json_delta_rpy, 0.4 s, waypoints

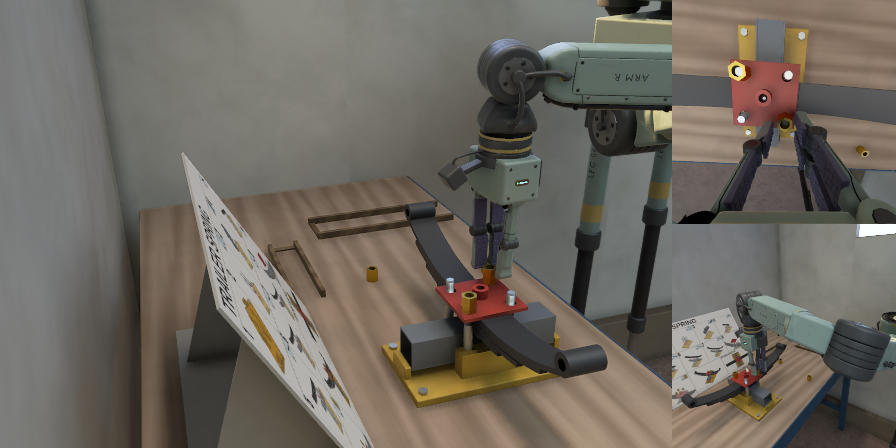R 688 130 137, 0 0 -100, -24 -97 0, 27. Base. Camera 1268 666 515, -49 -78 -39, -84 54 -3

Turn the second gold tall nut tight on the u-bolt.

{"arm": {"position": {"x": 1.0, "y": -5.6, "z": 0.2}, "rotation": {"roll": 0.1, "pitch": 0.0, "yaw": 51.8}}, "base": {"forward": 0.0, "left": -0.1, "turn_left": 0.0}}
